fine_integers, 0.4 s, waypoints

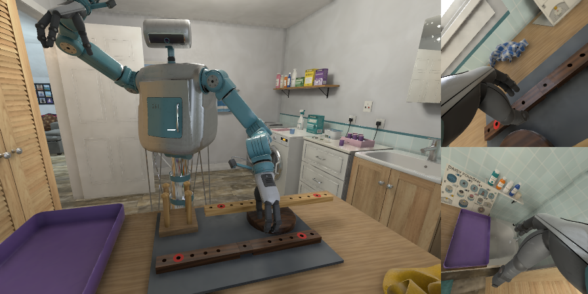R 469 -57 570, 0 0 -100, 100 0 0, 96, tips 15 -12 123, 21 106 124, 4 106 125. L 407 536 83, 1 -1 -100, -83 -56 0, 46, tips 15 -16 124, 24 -77 126, 6 -77 126. Base. Camera 914 590 431, -91 -34 -25, -35 94 0
46935,-5726,57032,22212,22207,7,9600,1501,-1199,12308,2122,10561,12426,403,10631,12533,40726,53570,8305,27718,-14637,221,4591,1526,-1637,12448,2378,-7710,12578,614,-7746,12554,0,0,0

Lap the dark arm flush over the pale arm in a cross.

46903,-5727,57012,22213,22221,12,9600,1500,-1198,12309,2123,10560,12426,403,10630,12534,43864,52704,4920,27730,-14792,84,4622,1520,-1648,12449,2463,-7751,12574,633,-7784,12547,18,-6,-1
